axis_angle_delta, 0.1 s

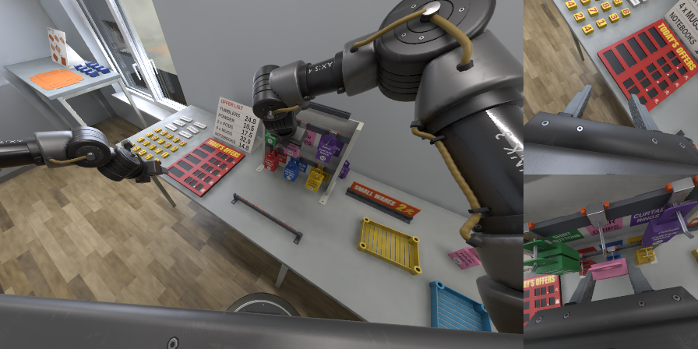R 632 -77 289, 50 -29 -82, -51 -86 0, 53. L 560 452 171, 56 15 -82, 26 -97 0, 66. Base. Camera 128 4 690, 65 4 -76, 6 -100 0

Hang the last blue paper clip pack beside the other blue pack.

right position: 0.4 -0.2 0.0; gripper: 5.1
left position: 0.0 0.1 0.0
base: 0.0 0.0 0.0
